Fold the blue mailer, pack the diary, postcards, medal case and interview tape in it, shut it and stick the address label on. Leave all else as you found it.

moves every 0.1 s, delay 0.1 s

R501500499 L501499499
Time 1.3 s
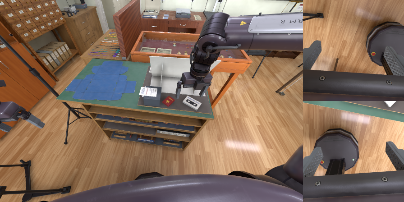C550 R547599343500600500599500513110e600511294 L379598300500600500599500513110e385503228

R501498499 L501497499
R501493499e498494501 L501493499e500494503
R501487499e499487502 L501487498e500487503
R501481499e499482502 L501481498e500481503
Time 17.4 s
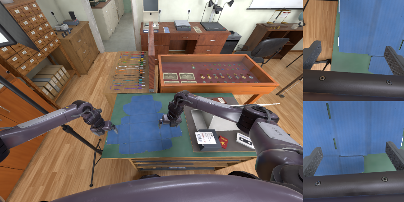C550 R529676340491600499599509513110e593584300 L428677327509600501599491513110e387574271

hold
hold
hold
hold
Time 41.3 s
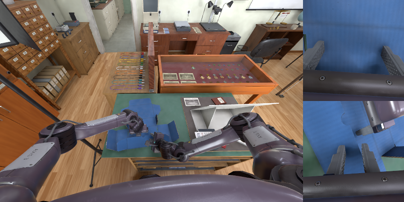C550 R499684327461569560518442579027e589591300 L478693338497597522599500512099e420592289

hold
hold
hold
hold
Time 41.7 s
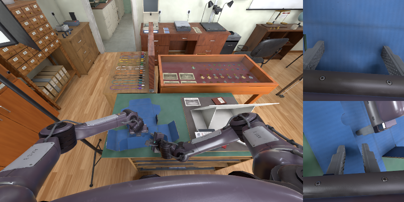C550 R499685327461570560518442579029e589591299 L478693338497598522599500511099e420592289

R501511505
R501511505
hold
R501509504
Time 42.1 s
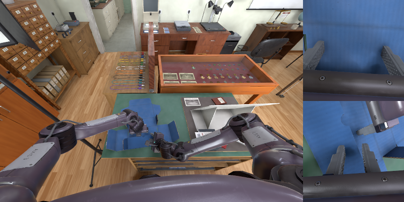C550 R499686328461570560518442579029e589591299 L478693338497598522599500511099e421592289

R501501501498499498500
R502492496495498498500
R502485487490496498500
R502481478487494498504
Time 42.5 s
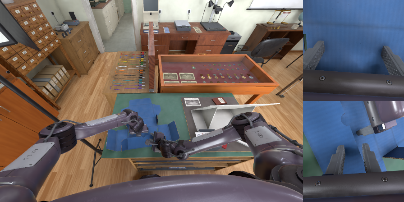C550 R500683325461574555516447583030e594587298 L479692336498598521599500511099e421592288

R502484473488494494500e511486501
R501489472490495490513e500493504
R501490473494497488500
R504488477497501489504
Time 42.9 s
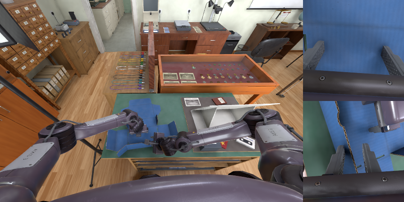C550 R500677315464584540505459591031e597584298 L478693336498598521599500511099e420592288

R516482491493512494500
R528478506489524499500
R530483522488529500500e505505492
R524489533487530501500e493503504
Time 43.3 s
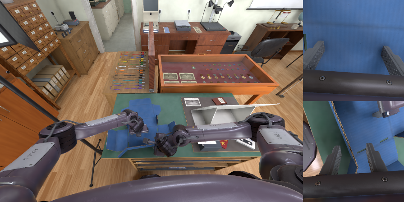C550 R507669311479591535518468593043e599587294 L479693336498598521599500511099e421592288

R516495540487531501500
R510499543487531501500
R507500544487530501500
R506501542487530501500e475494520
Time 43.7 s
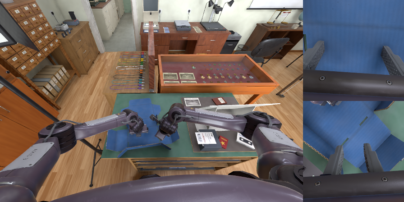C550 R515666328491597524560486579035e594588297 L479692336498598521599500511099e420592287

R502503542488530502500e472484526
R499506543489530502500e467484526
R494509541489528501500e459492521
R490512536489527501500e452493519
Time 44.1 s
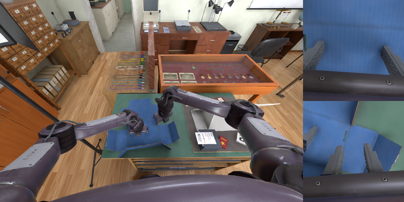C550 R516668347496600508589500545035e582583307 L479693336498598521599500511099e420592287

R490511527491522501500e457493513
R493507520495515501500e465495509
R497504510497508501500
R500501503499503500500
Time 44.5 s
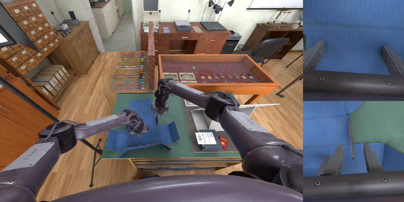C550 R512672360495600495599506513035e564580313 L479693336498598521599500511099e421592287

hold
R501500500501500500500
hold
R500501499500500500494
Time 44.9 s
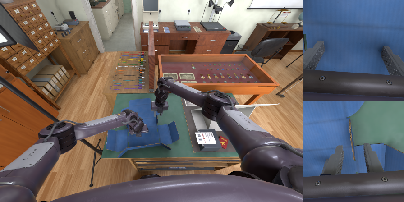C550 R512673361494600494599506510035e562580313 L479693336498598521599500511099e421592287

R499510500500499500500
R498521502500498500500
R497527503500498501500
R496527503500498501500
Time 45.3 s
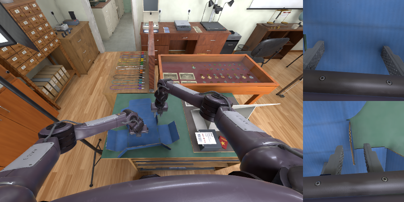C550 R511677362494600494599506512033e559582313 L479693336498598521599500511099e420592287

R498517502501498500494
R499505500
R501501499500500500494
R501500499
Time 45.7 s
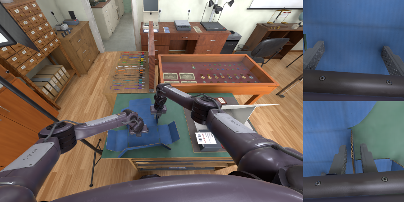C550 R510685363494600494599507514023e552584311 L479693336498598521599500511099e421592287

R500499499500500500494
hold
R501499499500500500497
hold
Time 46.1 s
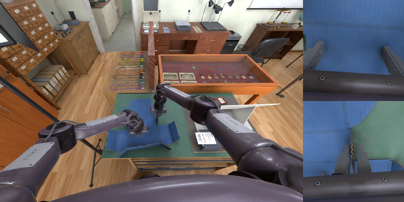C550 R510685363494600494599507514011e551584311 L479693336498598521599500511099e421592287

R500499499500500500497
hold
hold
hold
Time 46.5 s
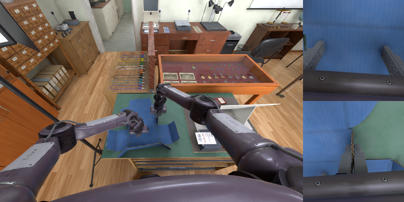C550 R510685363493600494599507514003e551584311 L479693336498598521599500511099e421592287

R502498498501500499500
R502497496502500499504
R502494492503500500500
R503491488503500500500
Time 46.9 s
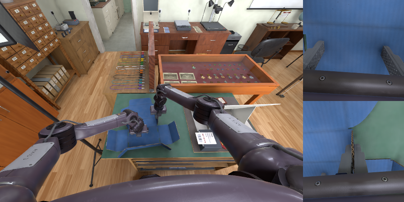C550 R511684362493600498599507514003e558585311 L479693335498598521599500511099e421592287

R503489484504500499500
R502489481505500499500
R502490477506499499500
R501493475507499500500
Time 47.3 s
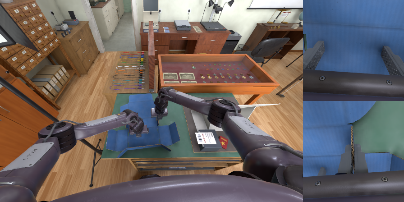C550 R512681356494600507599505513003e569586309 L479693335498598521600500509099e420592287

R501497473507499500500
R501502472506498499500
R500508472505498499500
R501513472505499499500e512505491
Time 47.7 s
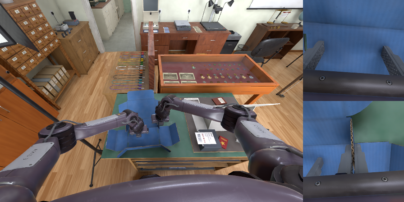C550 R513680348494598520599503514003e580588304 L479693335498598521600500509099e420592287

R501517474504499499500
R500518479503499499500
R500518486
R499517492499499499500
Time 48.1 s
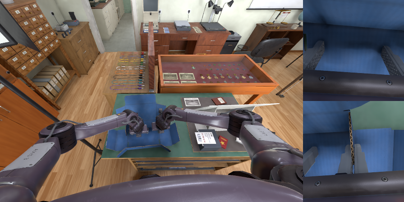C550 R513684341495596529599501513003e585590302 L479693336498598521600500509099e420592288

R498518497499499499500
R498519500501499500500
R498518503504499500500
R498518504505499500500
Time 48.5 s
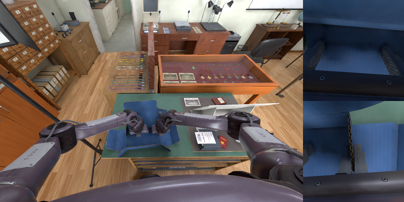C550 R513689340495595531599500514003e585592301 L479693337498598521600500510099e421592289

R499515504505499501500
R499512503504499501500
R499510502503500500500
hold
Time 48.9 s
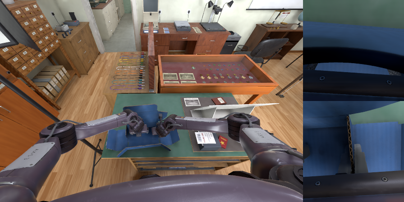C550 R513692340495593537599500514003e585593300 L479693337498598521599500511099e421592289

hold
L497500496
L496487494
L494466493
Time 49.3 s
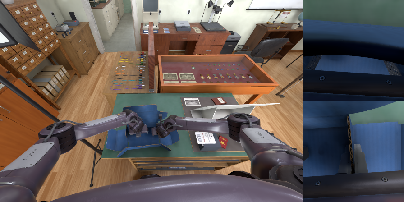C550 R513692340495592538599500514003e586593299 L478692335497598520599500511100e420592288

L489450490500500499460
L481453479499500495460e460482489
L473463467498500492460e449482476
L470475457497501489500e445485462
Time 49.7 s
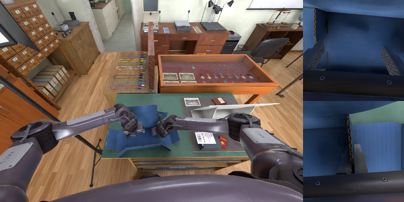C550 R513692340495592538599500514003e586593299 L472673328503598520599495511100e407586285

L472486451496501487500e446485452
L476496447496501487460e452485446
L480505447497501487460e461485444
L485521455497500488460e473489452
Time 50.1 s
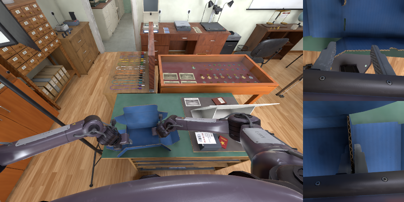C550 R514692340495592538599500514003e586593299 L461668306521597515597477510060e385580265

L488535466497500490460
L493548482498500494460
L495552497500500498460
R501501501500500500500 L500503501500500500511
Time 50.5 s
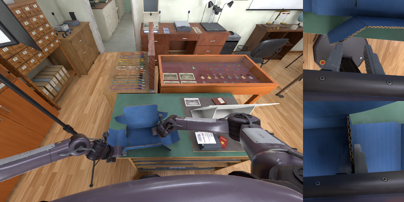C550 R514692340495592538599500514003e587593300 L458676295531594513594467511029e378577251

hold
L501500501500500500500
R500501498 L502500500
hold
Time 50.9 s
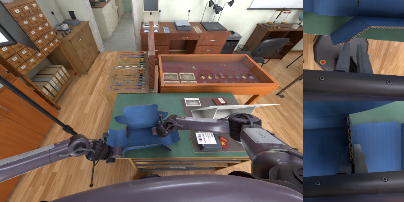C550 R514692339495593537599500514003e587592298 L457676294531594513594467511012e378577249

hold
hold
hold
R500506499 L502494497
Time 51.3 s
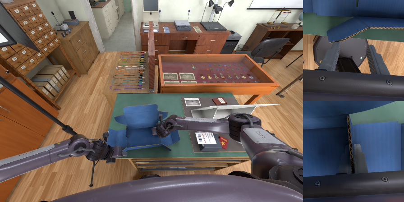C550 R514692339495593538599500514003e587593298 L457677294531594513594467511047e378577249

R500510500 L504489496500500500460
L503492498500500500460
L501498501500500500460
L501500502500500500460
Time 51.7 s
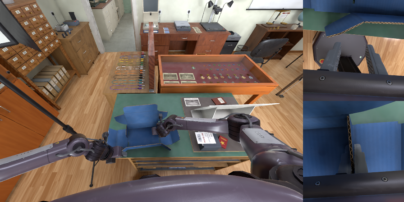C550 R514692341495592538599500514003e586593299 L458674294531594513594467511028e377576250

R501511499 L501500501500500500472
hold
hold
hold
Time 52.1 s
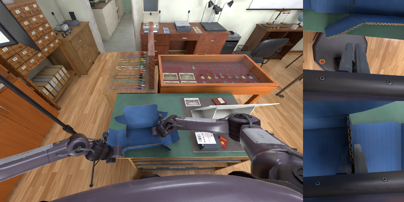C550 R514692341495592538599500514003e586593299 L458674294531594513594467511003e377576250

L500503500
L499516501500500499500
L498529501
L498531500500500499500
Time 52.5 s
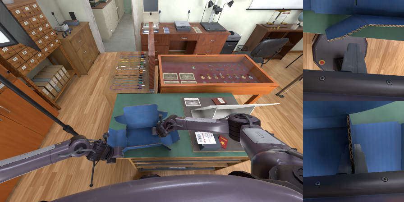C550 R514692341495592538599500514003e586593299 L458679294532594513594466511000e378577250

L499526501
L499520501
L498514502
L487506511
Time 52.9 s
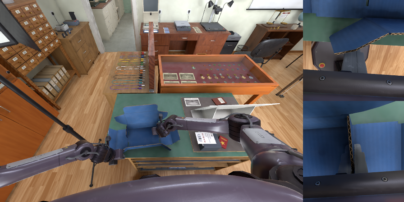C550 R514692340495592538599500514003e587593299 L457689294533594513593466511000e381583251

L477499521
L479495531e500493510
L489495535e505498517
L502495537e510504521
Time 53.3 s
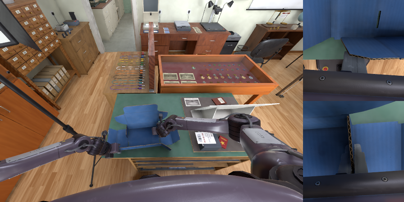C550 R514692341495592538599500514003e587593299 L449689305533593513593466510000e381581253

L513495535e514508524
L524495529e517509524
L532497521
L536499509
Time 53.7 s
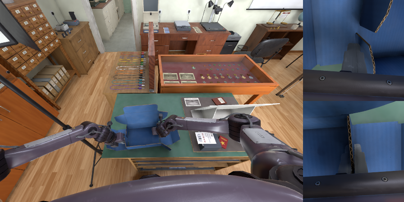C550 R514692340495592538599500514003e587593299 L456687318533594513593466511000e386584262

L537500499
L532502490
L525503485
L516503485
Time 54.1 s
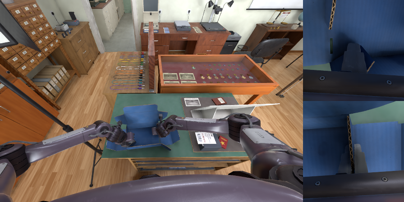C550 R513692340495592538599500514003e586593299 L470688317533594513593466511000e393589268

L507499490
L493485504e493490502
L481470517499500500540
L476466516499500500540
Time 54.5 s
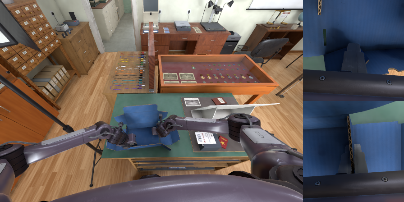C550 R513692341495592538599500514003e586593299 L471683316533594513593466511000e392589268

L477468508500500500540
L477468504500500500540
L475471504500500500536
L468483508500500503500
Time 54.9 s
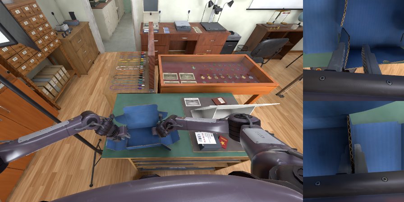C550 R514692340495592538599500514003e586593299 L460669319533594513593466511036e385580265

L461495511500500505500
L456502512500499506500e492488494
L455506510501499506500e493489494
L456509506501500506500
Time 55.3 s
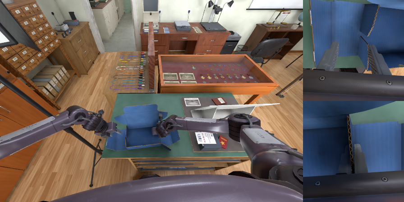C550 R514692340495592538599500514003e587593299 L440667324525596514596474511050e380573260

L459514503501500506500
L475527501501499504500
L495537501502499500500
L517530502502500493500
